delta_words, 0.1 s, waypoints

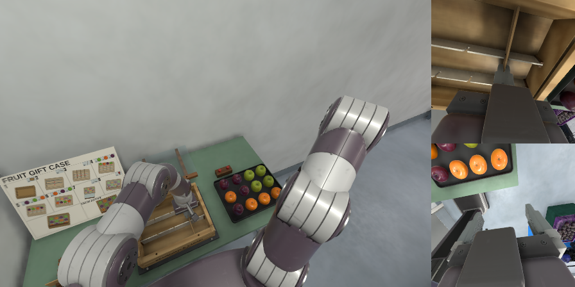R 337 680 390, 0 100 0, 92 0 40, 94. L -128 848 373, 0 100 -1, 92 0 40, 2. Base. Camera 889, 0 72 69, 100 0 0

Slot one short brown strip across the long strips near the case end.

R tipaway 0 L down 7 cw 1 close 2 B500500500
